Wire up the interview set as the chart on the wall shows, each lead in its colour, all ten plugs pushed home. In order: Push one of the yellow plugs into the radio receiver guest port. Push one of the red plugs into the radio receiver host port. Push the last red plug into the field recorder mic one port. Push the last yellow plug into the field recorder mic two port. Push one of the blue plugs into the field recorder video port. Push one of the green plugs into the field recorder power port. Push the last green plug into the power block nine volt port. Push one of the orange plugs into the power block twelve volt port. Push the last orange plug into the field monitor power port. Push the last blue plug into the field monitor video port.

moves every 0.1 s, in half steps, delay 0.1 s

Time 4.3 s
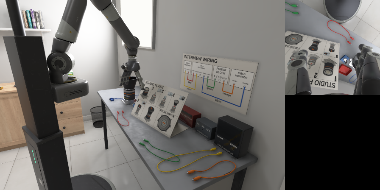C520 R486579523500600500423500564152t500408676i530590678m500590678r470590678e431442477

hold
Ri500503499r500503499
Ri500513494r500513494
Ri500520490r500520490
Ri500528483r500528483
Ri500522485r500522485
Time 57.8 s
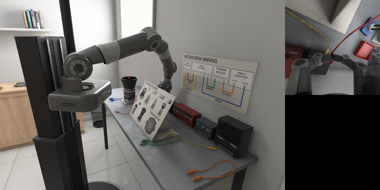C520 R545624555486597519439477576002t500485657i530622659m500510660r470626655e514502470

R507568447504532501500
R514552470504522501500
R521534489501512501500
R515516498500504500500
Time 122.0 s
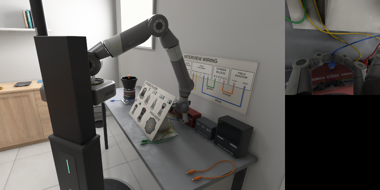C520 R568637499496598519460481590000t500487657i530627655m500508660r470626655e521486468

hold
hold
R507500504500498503500
R512500508
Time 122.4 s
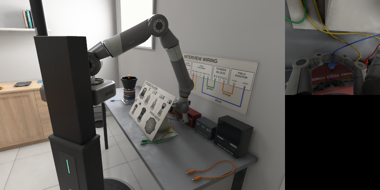C520 R569637500495598519459481589000t500487657i530627655m500508660r470626655e521486468

R510500507
R507500504501500501500
R506500503
R507500504
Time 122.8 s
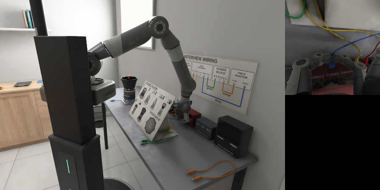C520 R571637501494598519459480589000t500487657i530627655m500508660r470626655e522488469

R507500504
R507498504
hold
R506498503
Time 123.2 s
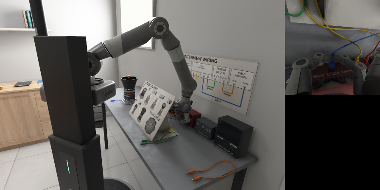C520 R571637501493598519459480589000t500487657i530627655m500508660r470626655e522488469

hold
hold
R509498502500496500500
R513498504500494500500
R514498505
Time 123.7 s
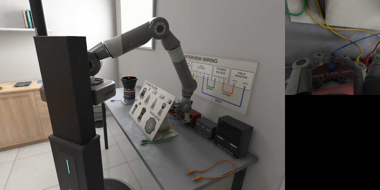C520 R572637501493598519457480588000t500487657i530627655m500508660r470626655e523489469

R516498506500498497500
R517498508500496497500
R519498509r500500501
R516498509500498500500r500499502
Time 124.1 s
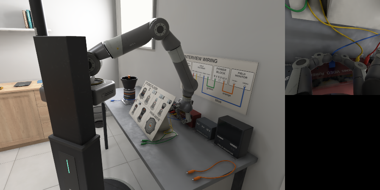C520 R573637501493598519456480587000t500487657i530627655m500508660r470627655e523490469

R519496509r500496504
Rr500497503
Rr500498502
Rr500500499
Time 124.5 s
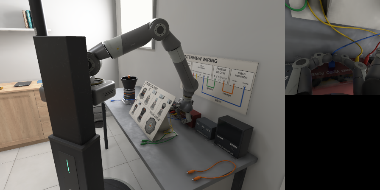C520 R573637502492598519455480587000t500487657i530627655m500508660r470625656e523490469

hold
R517498508t500497501i500498502m500507501r500501499
R510498504t500486502m500517500
R503498500t500483501m500521500
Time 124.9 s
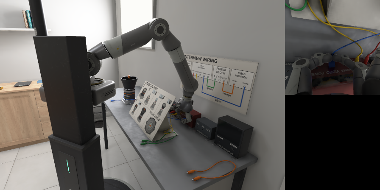C520 R573637502493598519455480587005t500484657i530625656m500513659r470622659e523490469

Rt500483501m500519500r500505495
R500498500t500494500m500506500r500506494
Rt500501499m500498500
R499498499t500504500m500495501r500505495
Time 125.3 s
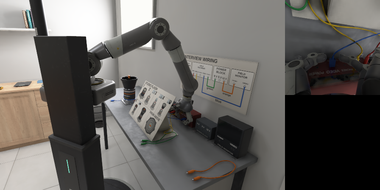C520 R573637502493598519455480587033t500471658i530625657m500528660r470624658e523489469

R494488489499502501500t500503500r500505495
R490478475497504503500m500498500r500503497e489478503
R491474454492508506500r500501499e488478505
R494476435485512511500
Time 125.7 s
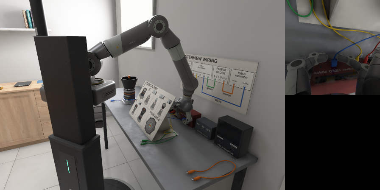C520 R572633496492598516458482589027t500474658i530625657m500524660r470625656e521485469

R500482414478520518500
R506488401474528525500r500501499
R506492401473538530500r500501499
R501492409473544530500
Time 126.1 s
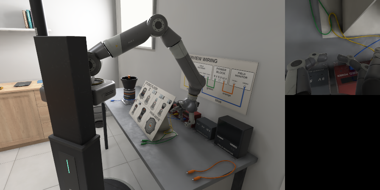C520 R572630475477597502480493598026t500474658i530625657m500524660r470624657e522489471

R492490425476548532500
R481488440481550534500
R475486450485554532500
R468482458490556532500
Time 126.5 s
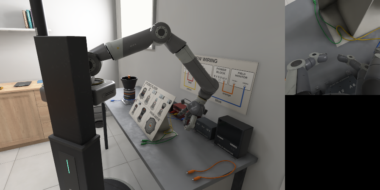C520 R568627460455589502519507598026t500474658i530625657m500524660r470624658e527498468

R461480462493556532500
R457478464496558531500
R450478466502560531500
R444476466504560531500
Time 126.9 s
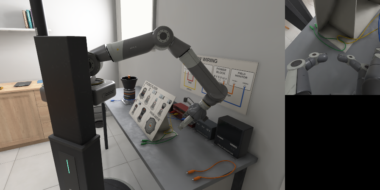C520 R558621453441577524557519580026t500474658i530625657m500524660r470624658e529501457

R439476469507560528500e497494444
R438478474510560525500
R437484483510554522500
R439490493510544519500
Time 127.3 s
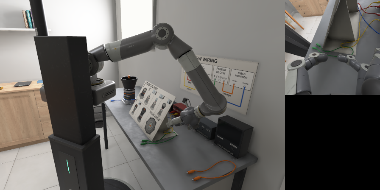C520 R544617448445564554582528550026t500474658i530625657m500524660r470624658e527498445

R451498507508530512500
R464506516505516507500
R481506512
hold
